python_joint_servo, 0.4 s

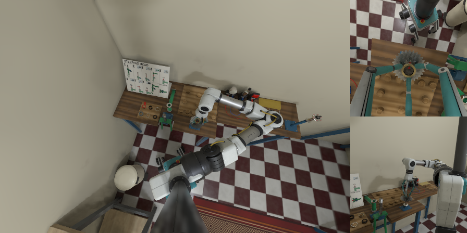R joints 44 89 -34 134 -88 94 -169, 313 -317 899, 0 0 -100, 83 55 0, 41, tips 0 -27 200, 23 13 200, -23 13 200. Torso joints 284. Base. Camera 106 -33 1782, 33 -14 -93, -41 -91 0
arm.servo_j([0.771, 1.547, -0.599, 2.342, -1.535, 1.647, -2.943])
arm.gripper.move(0.041)
arm.move_thumb(0.000, -0.027, 0.200)
arm.move_index(0.023, 0.013, 0.200)
arm.move_middle(-0.023, 0.013, 0.200)
torso.move(0.284)
base.move(0.000, 0.000, 0.000)

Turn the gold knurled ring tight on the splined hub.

arm.servo_j([0.767, 1.551, -0.599, 2.345, -1.532, 1.641, -2.710])
arm.gripper.move(0.022)
arm.move_thumb(0.000, -0.010, 0.194)
arm.move_index(0.002, 0.001, 0.192)
arm.move_middle(-0.002, 0.001, 0.192)
